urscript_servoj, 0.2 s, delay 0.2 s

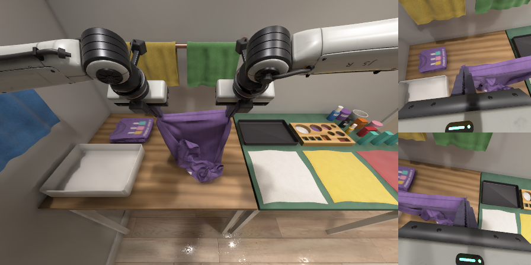R joints 118 32 -106 113 -102 74 84, 527 -105 1063, 55 0 -83, 0 -100 0, 3. L joints 105 41 -92 116 71 -84 -104, 526 143 1062, 56 0 -83, -1 -100 0, 3. Torso joints 372. Base. Head 0 45. Camera 151 0 1343, 71 0 -71, 0 -100 0
servoj([2.0628, 0.5602, -1.8559, 1.9745, -1.7829, 1.2943, 1.4579]) # right
rq_move(250) # right
servoj([1.8324, 0.7152, -1.5993, 2.0311, 1.2391, -1.4608, -1.8095]) # left
rq_move(249) # left
set_torso([0.372])
set_base([0.000, 0.000, 0.0000])
set_head([0.0013, 0.7866])

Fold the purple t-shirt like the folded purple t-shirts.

servoj([2.1919, 0.5924, -1.7777, 2.0799, -1.7348, 1.3858, 1.5084]) # right
rq_move(248) # right
servoj([1.9674, 0.7410, -1.5354, 2.1419, 1.3041, -1.5514, -1.7510]) # left
rq_move(254) # left
